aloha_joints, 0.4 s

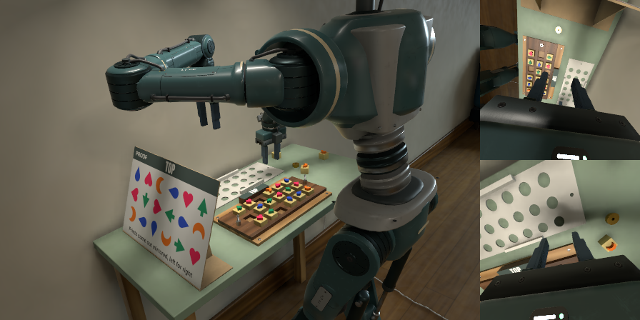R joints 72 36 -100 92 -112 68 -110, 472 -165 81, 9 -1 -100, -14 -99 0, 46. L joints 93 42 -85 112 95 -96 -21, 411 148 321, 0 1 -100, 100 -2 0, 46. Torso joints 458. Base. Camera -373 764 628, 68 -62 -40, -70 -71 -9
[1.622, 0.733, -1.482, 1.960, 1.651, -1.675, -0.360, 0.42, 1.249, 0.630, -1.753, 1.603, -1.947, 1.185, -1.917, 0.42, 0.458, 0.000, 0.000, 0.000]

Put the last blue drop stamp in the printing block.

[1.622, 0.733, -1.483, 1.960, 1.651, -1.675, -0.360, 0.42, 1.254, 0.716, -1.723, 1.416, -1.878, 1.109, -2.153, 0.42, 0.458, 0.000, 0.000, 0.000]
